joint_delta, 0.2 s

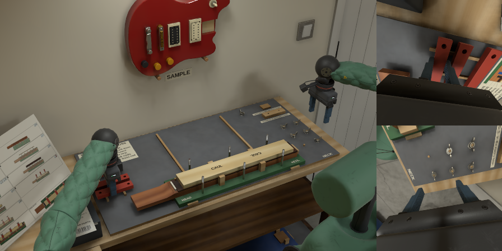R joints 120 67 -105 112 -75 97 -45, 675 -403 132, 0 0 -100, 100 0 0, 80. L joints 105 67 -97 106 97 -94 128, 731 442 38, 0 0 -100, 100 -1 0, 27. Torso joints 485. Base. Camera -478 721 1150, 74 -35 -57, -44 -90 -1

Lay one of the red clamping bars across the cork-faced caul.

L503500503499502496500473 B500500500
